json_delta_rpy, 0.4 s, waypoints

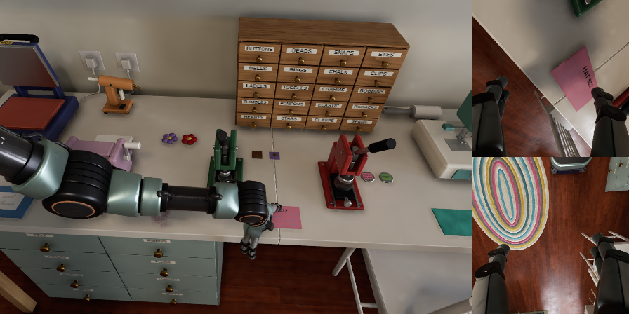R 656 -237 322, 0 0 -100, 0 100 0, 126, tips 0 -75 146, 12 74 147, -12 74 147. L 585 433 19, 21 31 -93, 54 75 37, 126, tips 0 75 145, 12 -74 147, -12 -74 147. Camera 505 -22 749, -1 71 -71, 100 4 3

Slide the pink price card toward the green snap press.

{"right": {"position": {"x": 0.4, "y": 0.0, "z": -0.3}}, "left": {"position": {"x": 0.1, "y": -1.5, "z": -30.9}, "rotation": {"roll": 0.0, "pitch": -0.1, "yaw": 0.0}}}
